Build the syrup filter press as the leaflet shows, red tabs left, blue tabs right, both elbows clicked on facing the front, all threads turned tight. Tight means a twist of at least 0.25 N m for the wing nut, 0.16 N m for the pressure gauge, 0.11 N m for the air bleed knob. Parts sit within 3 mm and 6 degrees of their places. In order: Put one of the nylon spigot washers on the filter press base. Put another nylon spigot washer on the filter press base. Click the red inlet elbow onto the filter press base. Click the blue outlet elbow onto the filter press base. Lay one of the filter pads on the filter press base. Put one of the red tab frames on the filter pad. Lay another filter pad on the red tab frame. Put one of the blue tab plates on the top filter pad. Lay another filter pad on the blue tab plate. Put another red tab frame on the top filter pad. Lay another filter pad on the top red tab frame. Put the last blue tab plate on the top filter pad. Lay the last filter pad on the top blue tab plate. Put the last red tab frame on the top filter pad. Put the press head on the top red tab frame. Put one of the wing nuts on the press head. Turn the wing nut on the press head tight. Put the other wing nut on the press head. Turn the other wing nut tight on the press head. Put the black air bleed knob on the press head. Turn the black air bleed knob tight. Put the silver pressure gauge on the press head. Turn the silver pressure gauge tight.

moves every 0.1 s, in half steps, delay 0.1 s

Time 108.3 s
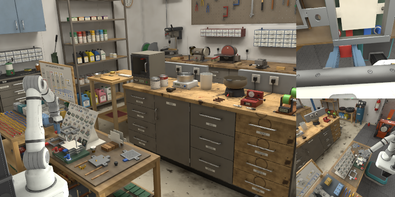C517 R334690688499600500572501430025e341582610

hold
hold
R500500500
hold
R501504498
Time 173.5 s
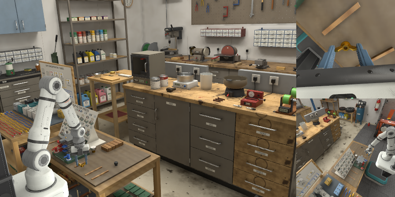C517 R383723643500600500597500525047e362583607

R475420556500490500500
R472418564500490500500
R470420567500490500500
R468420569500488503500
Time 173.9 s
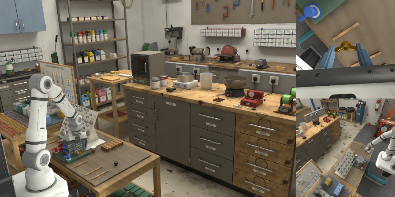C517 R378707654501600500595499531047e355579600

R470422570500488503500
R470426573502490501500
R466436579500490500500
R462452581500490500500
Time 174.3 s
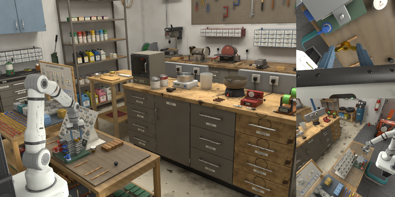C517 R371689671500600500592500539047e350578598

R468486569500492500500
R480514547502494501500
R490518523
hold
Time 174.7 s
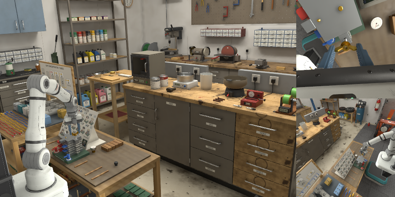C517 R366689682500600500590500544047e350581605

hold
hold
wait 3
R503504500
hold
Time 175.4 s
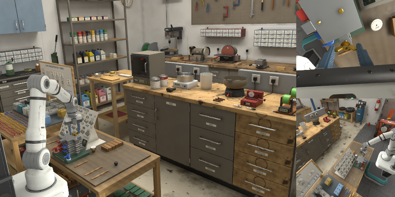C517 R366689682500600500590500544047e350581605

R500502500
hold
hold
R501508498
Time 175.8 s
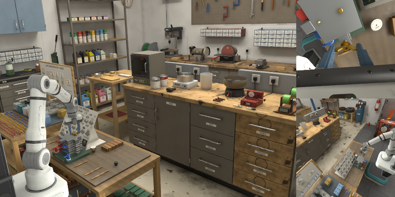C517 R366689682500600500590500543047e350581605

R501512498
R501516498
R501516498
R500520500
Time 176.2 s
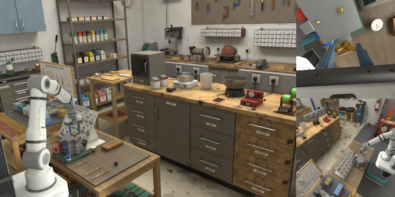C517 R366690682500600500590500544047e351581606

R500522500
R500520500
R500514500500506500500
R500510500500542500500
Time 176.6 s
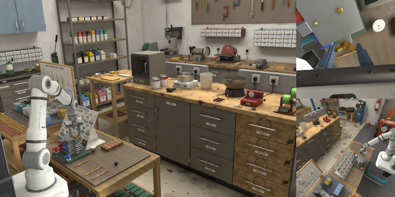C517 R366694682499600500590500543047e351582609

R503508500500578500500
R502508501500598500500
R502508501500602500500
R502508501500604500500
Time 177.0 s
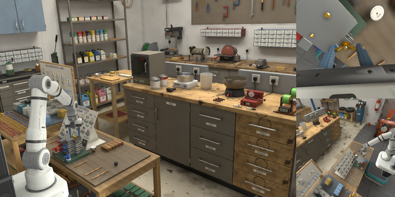C517 R366695682500600501600500500047e351582609

R502508501500604500500
R502508501500604500500
R502508501500604500500
R502510501500604500500
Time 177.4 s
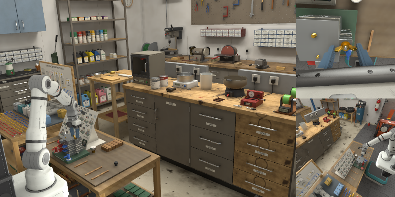C517 R366695682500600501567501426047e351582608

R502510501500604500500
R502510501500604500500
R502510501498604499500
R502510501498604499500
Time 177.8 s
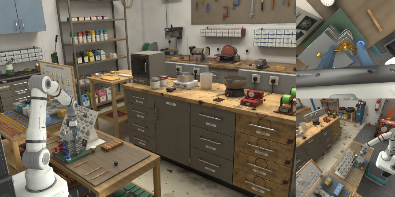C517 R366695682500600501509501400047e351582608

R502510501500604500500
R502510501500604500500
R502510501500598500500
R502510501500564500500
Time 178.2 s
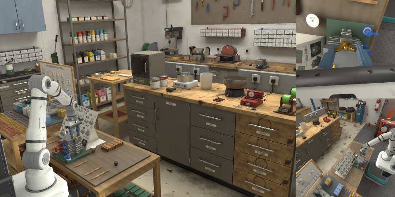C517 R366695682501600501433501426047e351582609

hold
hold
hold
R502502501
hold
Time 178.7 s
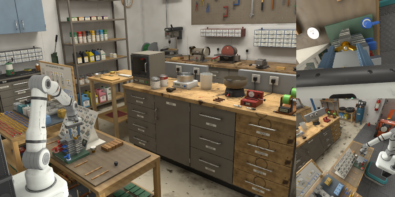C517 R366695682501600501420501439047e351582609

hold
hold
R500502500
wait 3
R500502500500500500513
hold
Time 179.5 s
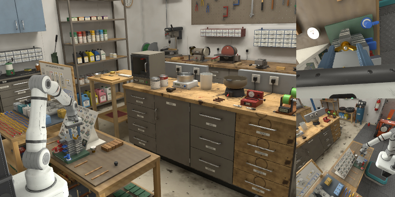C517 R366695682501600501420501440047e351582608

hold
hold
R498502503
R489498512
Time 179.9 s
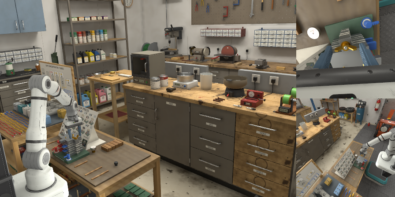C517 R366695682501600501420501440060e351582609

R478496516
R470496507
R472500491500496500500
R498502479500476500500
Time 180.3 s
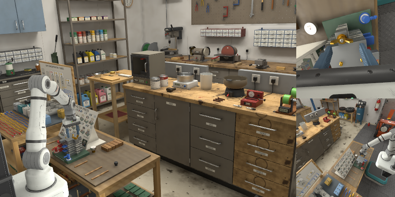C517 R361694684501600501420501439060e349582609

R525502474500458500500
R539502464500448500500
R538502456500446500500
R526502449500446500500
